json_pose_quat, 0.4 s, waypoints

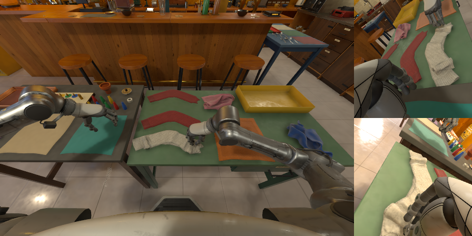R 425 -91 846, -2 -4 -100, 25 97 -4, 4, tips 17 40 134, 25 60 136, 6 60 135, -11 60 132. L 461 343 940, 0 0 -100, -50 87 0, 69, tips 12 -8 134, 25 -94 135, 7 -93 135, -11 -94 131. Base. Head 0 50. Camera 129 2 1397, 64 0 -77, 0 -100 0
{"right": {"position": [0.425, -0.091, 0.846], "rotation": [0.006, -0.128, -0.992, 0.020], "gripper": 0.004, "thumb": [0.017, 0.040, 0.134], "index": [0.025, 0.060, 0.136], "middle": [0.006, 0.060, 0.135], "ring": [-0.011, 0.060, 0.132]}, "left": {"position": [0.461, 0.343, 0.940], "rotation": [0.002, -0.256, 0.967, 0.001], "gripper": 0.069, "thumb": [0.012, -0.008, 0.134], "index": [0.025, -0.094, 0.135], "middle": [0.007, -0.093, 0.135], "ring": [-0.011, -0.094, 0.131]}, "base": [0.000, 0.000, 0.000], "head": [-0.002, 0.871]}

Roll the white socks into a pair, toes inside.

{"right": {"position": [0.427, -0.089, 0.846], "rotation": [0.005, -0.134, -0.991, 0.014], "gripper": 0.012, "thumb": [0.016, 0.035, 0.134], "index": [0.025, 0.066, 0.136], "middle": [0.006, 0.066, 0.135], "ring": [-0.011, 0.067, 0.132]}, "left": {"thumb": [0.011, -0.008, 0.134], "ring": [-0.011, -0.095, 0.131]}}
